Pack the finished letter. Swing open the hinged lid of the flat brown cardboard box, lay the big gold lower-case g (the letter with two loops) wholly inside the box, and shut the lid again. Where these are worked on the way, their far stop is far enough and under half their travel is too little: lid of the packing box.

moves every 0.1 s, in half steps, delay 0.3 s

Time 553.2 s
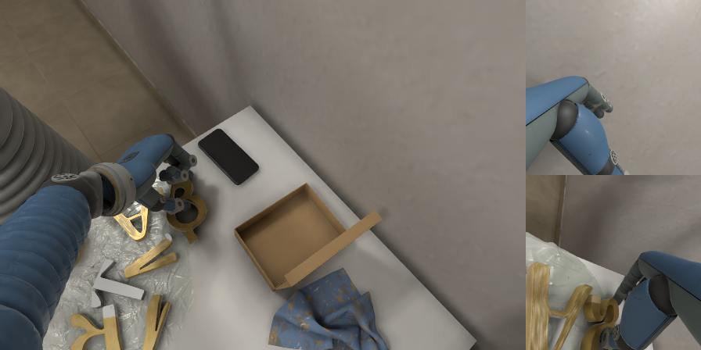C563 R464682336550587501498500600031t526536698i527616700m511569608r482566596e454541234 L451526419590483460463517409153t526517696i537333698m507332700r478331694e346540514

R498454500
R500426500500502500500
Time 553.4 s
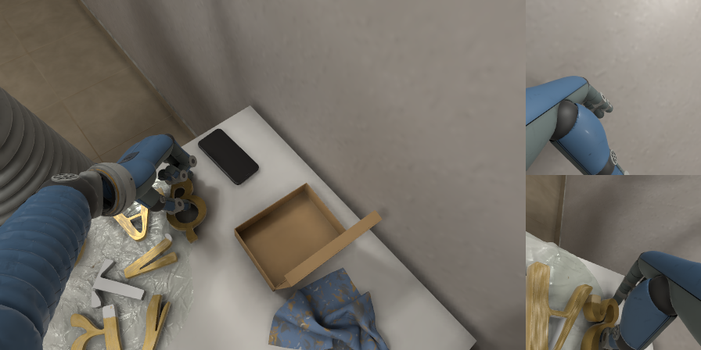C563 R464682336550587501498500600031t526536698i527615700m511570606r482567594e454541234 L451526419590483460463517409153t526517696i537333698m507332700r478331694e346540514

R504406498500506500500
R520406495500516500500
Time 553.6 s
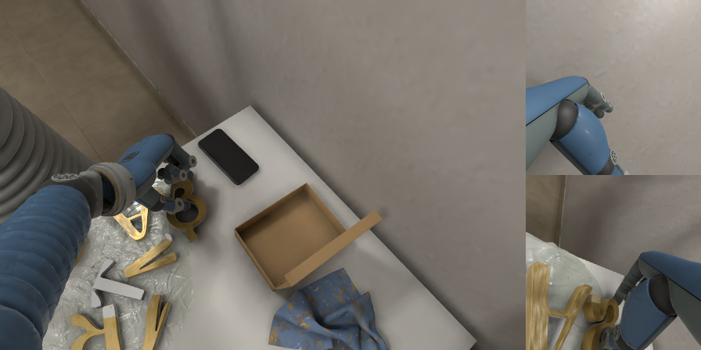C563 R464681336550587501498500600031t526536698i527615700m511571604r482568593e454540234 L451526419590483460463517409153t526517696i537333698m507332700r478331694e346540514

R538418487500530500500
R557434484500542500500
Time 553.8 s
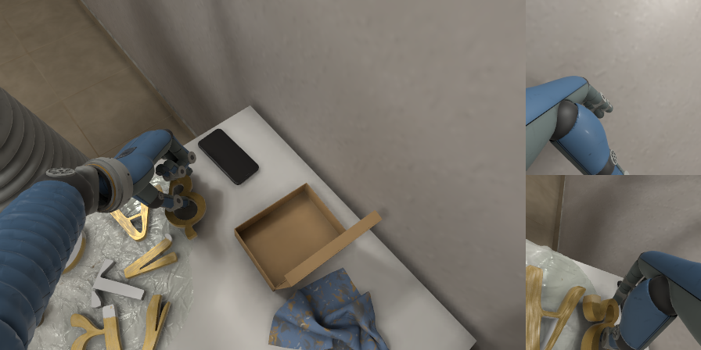C563 R465676336550587501498500600031t526537698i527615700m511571604r482568593e453538232 L451526419590483460463517409153t526517696i537333698m507332700r478331694e346540514

R569452480500550500500
R573466479500554498500
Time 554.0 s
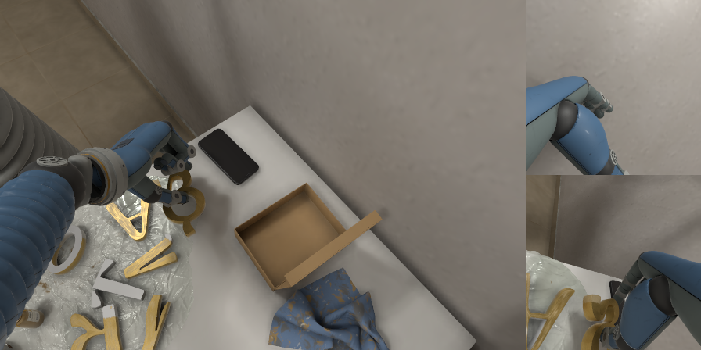C563 R466669336550587499502500600030t526537698i527615700m511571604r482568593e451533229 L451526419590483460463517409153t526517696i537333698m507332700r478331694e346540514

R575474479500556498500
R573482479498556498500
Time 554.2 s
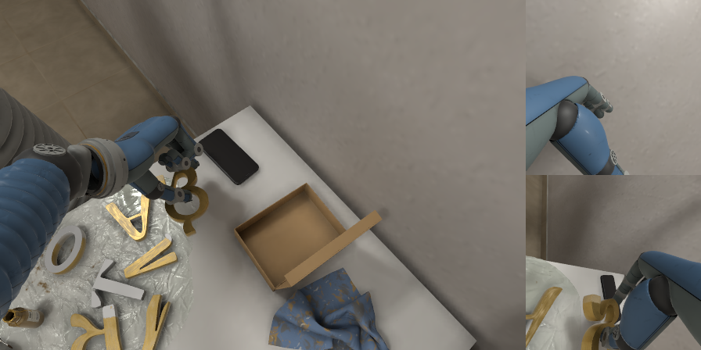C563 R470664334549587494513500599030t526537698i527615700m511571604r482568593e449530227 L451526420590483460463517409153t526517696i537333698m507332700r478331694e346540514

R573484479498556498500
R573488479498554498500
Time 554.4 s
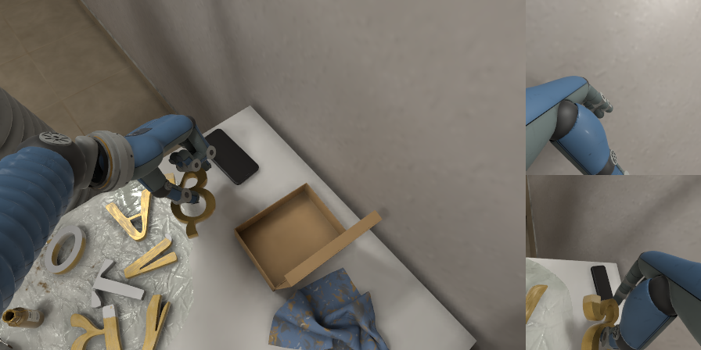C563 R476662332547587487526500596030t526537698i527615700m511571604r482568593e449530227 L451526420590483460463517409153t526517696i537333698m507332700r478331694e346540514

R575490479498554496500
R577492477498554496500
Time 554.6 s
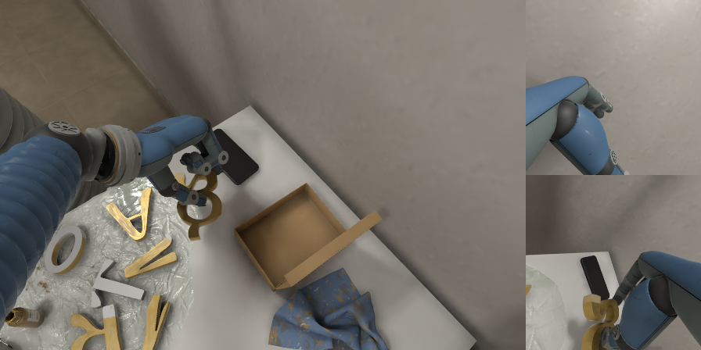C563 R480661331545587482537500593030t526537698i527614700m511571604r482568593e451531228 L451526419590483460463517409153t526517696i537333698m507332700r478331694e346540514

R577496477498556496500
R577496477498556498500e534534545
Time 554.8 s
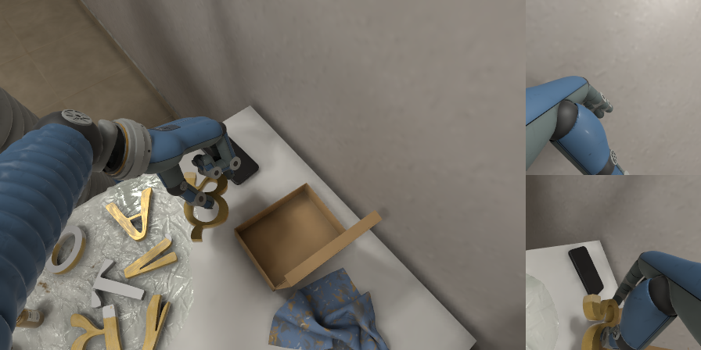C563 R487660328541587474553501585030t526537697i527614700m511571604r482568593e453532230 L451526419590483460463517409153t526517696i537333698m507332700r478331694e346540514

R577498477498556498500
R577500477498556498500
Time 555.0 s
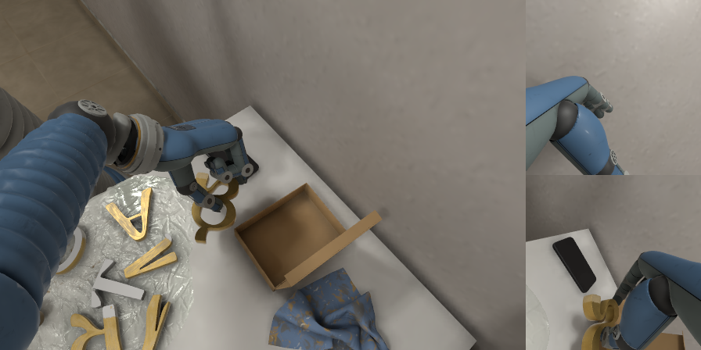C563 R492660326537587468564501577029t526537697i527614700m511571604r482568593e455534233 L451526419590483460463517409153t526517696i537333698m507332700r478331694e346540514

R575504477500554498500
R577506477500554496500
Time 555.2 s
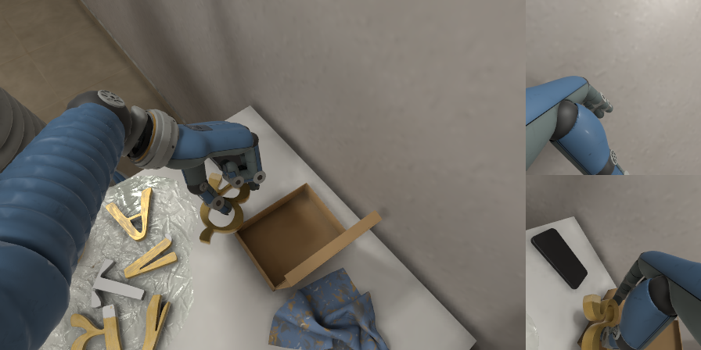C563 R498660324532587463575501567029t526537697i527614699m511571604r482568593e457536236 L451526420590483460463517409153t526517696i537333698m507332700r478331694e346540514

R577508475498554498500
R579510475498554498500
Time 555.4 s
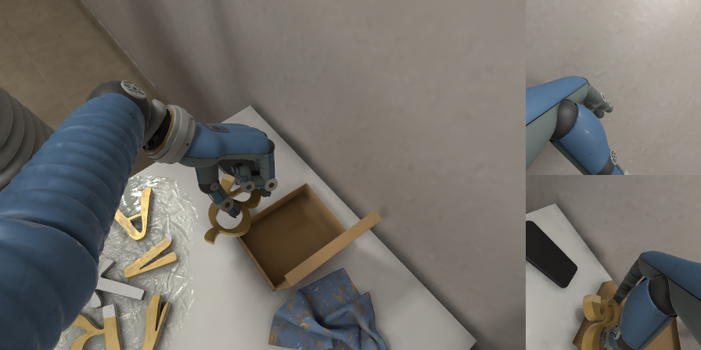C563 R502660322528587459581501558029t526538697i527614699m511571604r482568593e459538239 L451526420590483460463517409153t526517696i537333698m507332700r478331694e346540514

R579510475498556498500
R579512475498554496500e532536561
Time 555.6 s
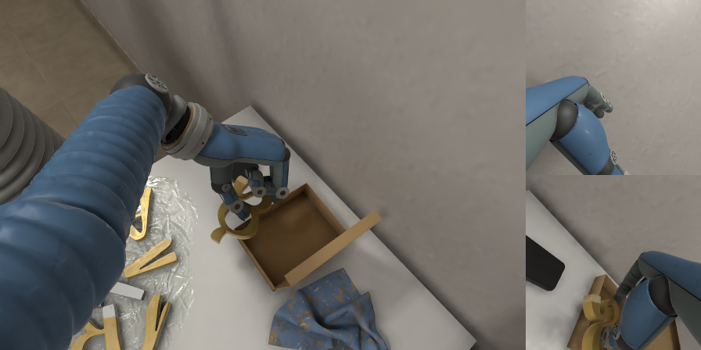C563 R509661320520587455590501543029t526538697i527614699m511571604r482568593e462540242 L451526420590483460463517409153t526517696i537333698m507332700r478331694e346540514

R577514475498554496500e530538561
R579514475498554496500
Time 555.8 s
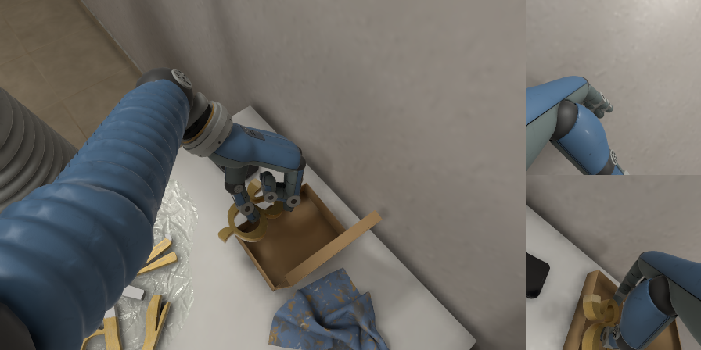C563 R515662317513587452596502529029t526538697i527614699m511571604r482568593e464541246 L451526419590483460463517409153t526517696i537333698m507332700r478331694e346540514

R577516473500554498500
R565512478500546498500
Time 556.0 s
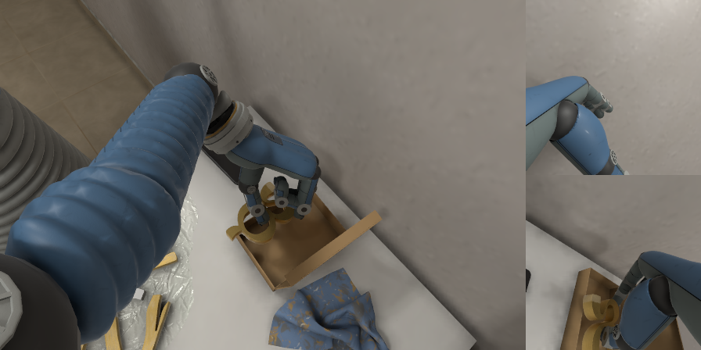C563 R520664315506587451599502515029t527538697i527614699m511571604r482568593e467543250 L451526420590484460463517409153t526517696i537333698m507332700r478331694e346540514

R543504485500530496500
R520500493
